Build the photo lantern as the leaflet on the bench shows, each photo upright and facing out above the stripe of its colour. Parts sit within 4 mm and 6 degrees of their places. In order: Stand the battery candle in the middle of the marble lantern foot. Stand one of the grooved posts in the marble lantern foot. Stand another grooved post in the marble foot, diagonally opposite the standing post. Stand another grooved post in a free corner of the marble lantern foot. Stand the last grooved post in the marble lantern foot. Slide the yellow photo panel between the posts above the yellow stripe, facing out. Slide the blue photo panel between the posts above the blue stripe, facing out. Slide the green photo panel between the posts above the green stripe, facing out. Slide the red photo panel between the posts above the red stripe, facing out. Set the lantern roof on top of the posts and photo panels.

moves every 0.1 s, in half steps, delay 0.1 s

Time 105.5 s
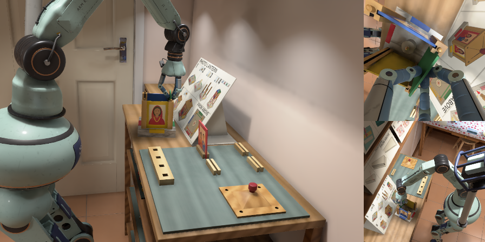C520 R499592572497600500600503508006t500486644i508505643m493505643e449475530

R524456456500494500500t500497500i502501500m498501500
R537470432500492500500t500498500
R548486415500492500500t500496501i507504502m493504502
R553504408499494498500t500495502i508504503m491505503
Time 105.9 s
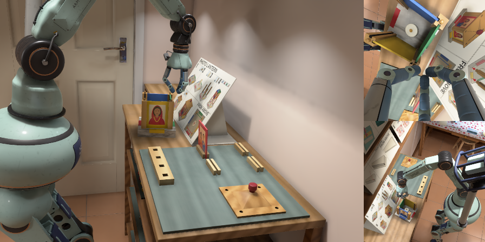C520 R507585559497600500599503513012t500483644i511507643m490506643e448472523

R553516408499492498500t500494502i508504503m491505503
R551524409499492498500i506503502m494503502
R551526409499492498500
R551528411498492497500t500499501m498501501
